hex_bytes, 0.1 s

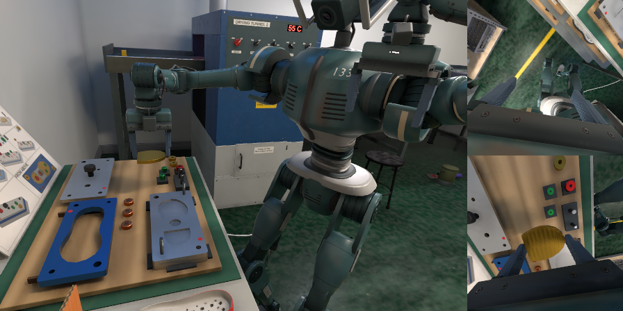R -210 308 693, 0 100 0, 96 -1 29, 77. L 288 111 501, 0 100 0, -70 0 71, 110. Base. Camera 444, 3 40 92, 100 -6 0

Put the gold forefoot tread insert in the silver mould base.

76C80D80A7F67EF65E635800800800800800800000800800800
